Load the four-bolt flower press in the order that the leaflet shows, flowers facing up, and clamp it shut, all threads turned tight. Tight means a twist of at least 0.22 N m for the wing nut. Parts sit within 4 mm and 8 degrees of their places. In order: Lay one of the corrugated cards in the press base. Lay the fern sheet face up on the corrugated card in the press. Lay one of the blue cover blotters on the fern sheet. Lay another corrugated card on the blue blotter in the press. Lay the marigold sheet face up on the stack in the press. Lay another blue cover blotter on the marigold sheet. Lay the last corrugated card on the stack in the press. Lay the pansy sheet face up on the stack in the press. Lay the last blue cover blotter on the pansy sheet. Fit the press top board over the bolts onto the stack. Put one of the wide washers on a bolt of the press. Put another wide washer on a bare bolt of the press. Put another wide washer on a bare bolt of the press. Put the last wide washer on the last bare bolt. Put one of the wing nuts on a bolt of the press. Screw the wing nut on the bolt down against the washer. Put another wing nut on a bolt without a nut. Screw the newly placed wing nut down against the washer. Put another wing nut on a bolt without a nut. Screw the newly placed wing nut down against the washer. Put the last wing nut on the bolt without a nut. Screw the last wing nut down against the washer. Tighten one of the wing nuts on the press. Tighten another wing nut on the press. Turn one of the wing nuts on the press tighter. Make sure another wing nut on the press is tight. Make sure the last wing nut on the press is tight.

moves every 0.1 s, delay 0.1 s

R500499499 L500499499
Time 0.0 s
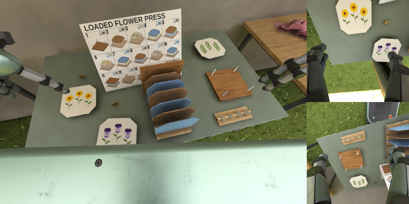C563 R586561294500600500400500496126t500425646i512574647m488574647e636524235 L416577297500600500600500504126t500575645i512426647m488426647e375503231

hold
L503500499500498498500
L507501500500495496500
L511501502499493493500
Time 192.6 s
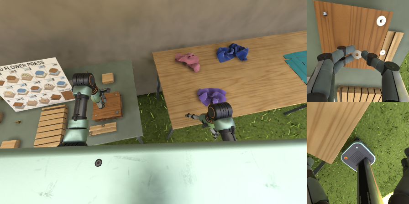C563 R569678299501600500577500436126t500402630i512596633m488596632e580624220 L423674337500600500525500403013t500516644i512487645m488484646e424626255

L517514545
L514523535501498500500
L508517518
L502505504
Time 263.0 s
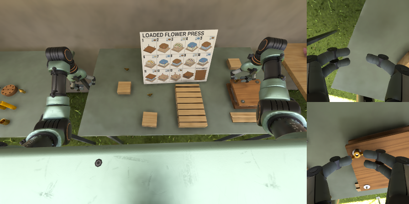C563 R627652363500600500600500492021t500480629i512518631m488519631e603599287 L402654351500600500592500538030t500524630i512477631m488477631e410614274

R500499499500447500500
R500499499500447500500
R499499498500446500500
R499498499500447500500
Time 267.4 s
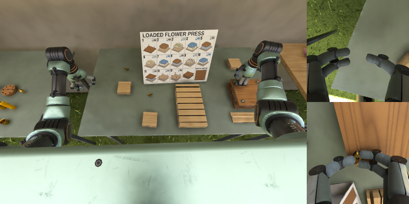C563 R626656363500600501488501401005t500486629i512511630m488507630e602599287 L402654351500600500592500538030t500524630i512477631m488477631e411614273

hold
R501498497t500504498i500496498m500497499
R501496498499499500500t500500501i500499500m500499500
R501490498499492500500t500498500i500502500m500502500
R501485499500482500500t500497499i500504500m500503499
R500489499501466500500t500495499i500505500m500504499
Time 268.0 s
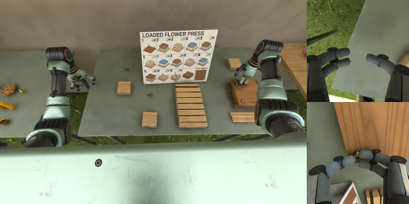C563 R626655363500600500493500400006t500486630i512510630m488507631e602599287 L402654351500600500592500538030t500524630i512477631m488477631e410614273

R499495499500452500500t500495500i500506500m500510500
R499499499500446500500
R499499500500445501500i500503501
R500499499500443500500
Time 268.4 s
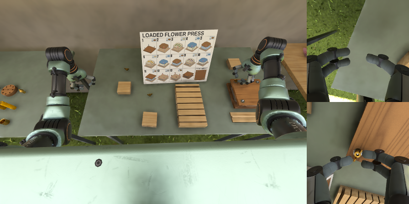C563 R627652363500600500554500416018t500481629i512516630m488515630e603598287 L402654351500600500592500538030t500524630i512477631m488477631e410614274

R500499499500443500500
R500499498500443500500i500501500m500501500
R499498499500444500500t500501500
R499499499500444500500
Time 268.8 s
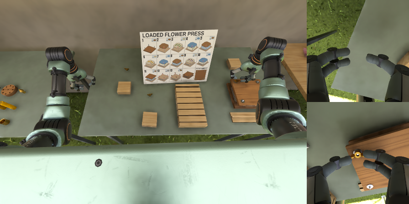C563 R627652364500600500597500475021t500480629i512518631m488518631e602598288 L402654351500600500592500538030t500524630i512477631m488477631e410614274

R499499499500445500500
R500499499500444500500
R500499498500443500500
R500499498500443501500
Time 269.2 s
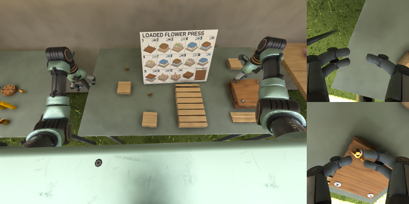C563 R627652364500600500578500563021t500481629i512518631m488519631e602598288 L402654351500600500592500538030t500524630i512477631m488477631e410614274

R500498499500444501500
R500498499501444500500
R499499499501443500500
R499499499500443500500
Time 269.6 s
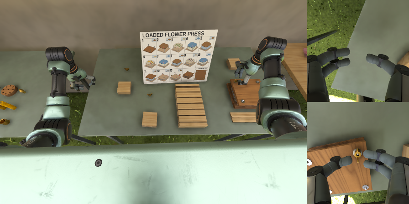C563 R627652363500600500505500600021t500481629i512518631m488519631e603598287 L402654351500600500592500538030t500524630i512477631m488477631e410614274

R499499499500443500500
R500499499500444500500
R500499498500444500500
R500498499500444500500
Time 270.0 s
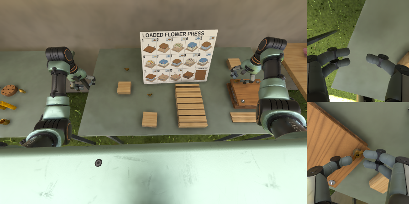C563 R627652364500600500435500576021t500481629i512518631m488519631e603598287 L402654351500600500592500538030t500524630i512477631m488477631e410614274

R500498499500445500500
R499499499500444500500
R499499499500443500500
R499499499500444500500
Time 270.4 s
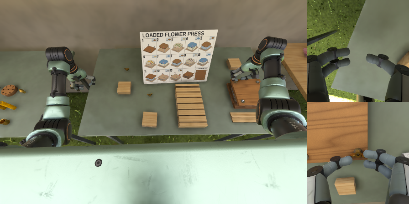C563 R627652364500600500400500492021t500481629i512518631m488519631e602598288 L402654351500600500592500538030t500524630i512477631m488477631e410614274

R499499498501443500500
R500499498501444500500
R500504499500458500500
R500512499500479500500
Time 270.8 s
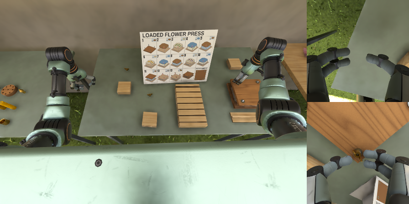C563 R627652363500600500440500420021t500481629i512518631m488519631e603599287 L402654351500600500592500538030t500524630i512477631m488477631e410614274

R499512499500492500500
hold
hold
hold
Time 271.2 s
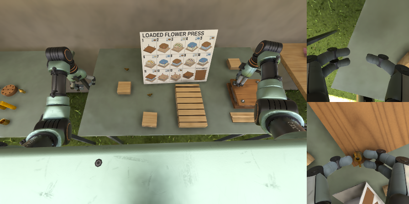C563 R626657363500600500457500410021t500481629i512518631m488519631e602599288 L402654351500600500592500538030t500524630i512477631m488477631e410614273

Rt500502500i500498500m500498500
R500499499500501500500t500505500i500495500m500495500
R500499499500502500500
Rt500504500i500495500m500495500
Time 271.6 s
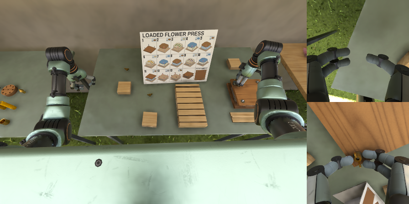C563 R627656363500600500456500410017t500483629i512517631m488517631e602599288 L402654351500600500592500538030t500524630i512477631m488477631e410614274

R499499499500501500500t500503500i500495500m500495500
R500499498500502500500t500503500i500495500m500495500
Rt500498500i500495500m500500499
R500499499500505500500i500495500m500501499
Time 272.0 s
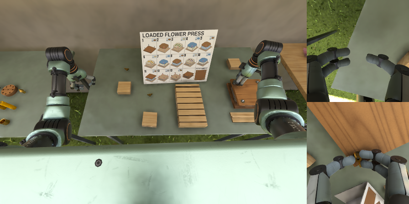C563 R627656364500600500454500411008t500486630i512511631m488512631e602599288 L402654351500600500592500538030t500524630i512477631m488477631e410614274

R500499499500524500500i500495500
R499499499500545500500t500502499i500499499m500497499
R499499499500555499500t500505498i500499498m500494498
R499499500500557499500t500508496i500497497m500492497
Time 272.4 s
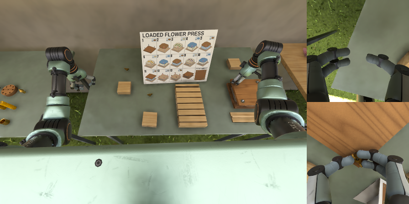C563 R627656363499600500427499432009t500484629i512506631m488515631e602599288 L402654351500600500592500538030t500524630i512477631m488477631e410614274

R500499500500555500500
R500499500501556500500t500505498i500498499
R500499500501556500500t500505498
R500499499500557500500t500506497i500497499m500493497
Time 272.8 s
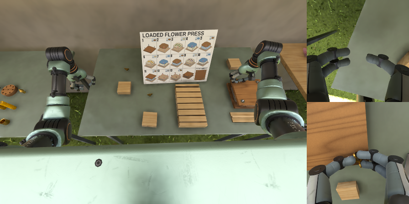C563 R627657364500600500402500521005t500487629i512506629m488512631e602599288 L402654351500600500592500538030t500524630i512477631m488477631e411614274

R500499499500557500500t500507496i500496498m500492496
R500499500500556500500
R500499500500556500500t500508496i500495498m500491496
R500499500500557500500
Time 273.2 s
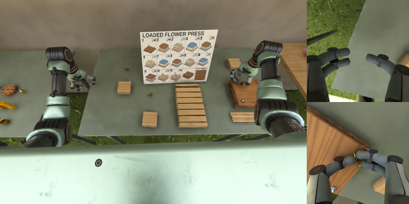C563 R627656363500600500442500581004t500487629i512505629m488512630e602599288 L402654351500600500592500538030t500524630i512477631m488477631e411614274

R500499499500556500500t500509495
R500499499500556500500
R500499499500557500500t500508496i500497499m500493497
R500499498500556500500t500506497i500498500m500494497
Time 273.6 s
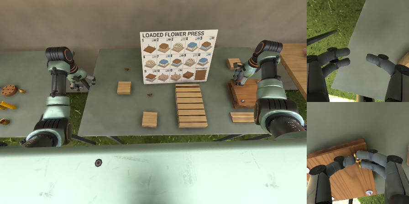C563 R627656364499600500533501595004t500487629i512505629m488511631e602599288 L402654351500600500592500538030t500524630i512477631m488477631e411614274

R500499498500556499500
R500500498500555499500i500498499
R500500498500557500500t500507496i500497499m500493496
R500500498500557500500t500508495i500497498m500492495
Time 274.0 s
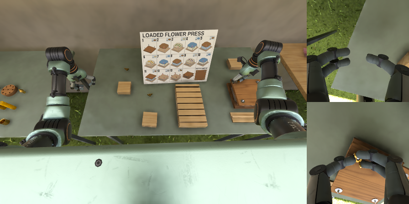C563 R627656364500600500592500539004t500487629i512505629m488512631e602599288 L402654351500600500592500538030t500524630i512477631m488477631e410614273

R500500498500556500500i500496498m500491495
R500500498500557500500
R499500497500556500500
R499500497500557499500
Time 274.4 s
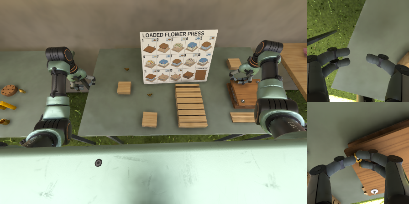C563 R627656364499600500590501457004t500488629i512505629m488511631e602599288 L402654351500600500592500538030t500524630i512477631m488477631e410614273

R499500498500556500500
R499500498500556500500
R499500498499557500500
R499500498499553500500
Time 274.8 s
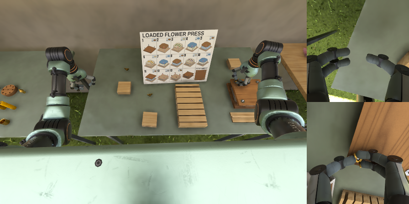C563 R627656364500600500527500404004t500487629i512505629m488511631e602599287 L402654351500600500592500538030t500524630i512477631m488477631e410614274

R498500498500533500500
hold
R498500499500502500500
hold
